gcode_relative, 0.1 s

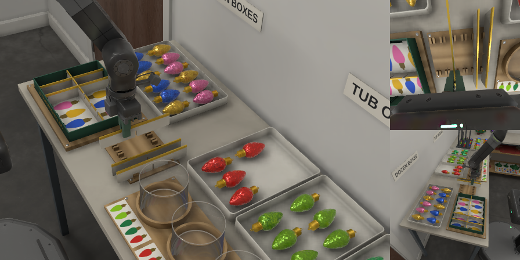R 457 -168 841, 0 0 -100, 0 -100 0, 2. Base. Camera 54 -1092 1722, 42 63 -66, 85 -53 4

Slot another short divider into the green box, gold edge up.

G91 G1 X-2.7 Y17.3 Z7.3 A0.2 B0.2 C0.0 S0.1
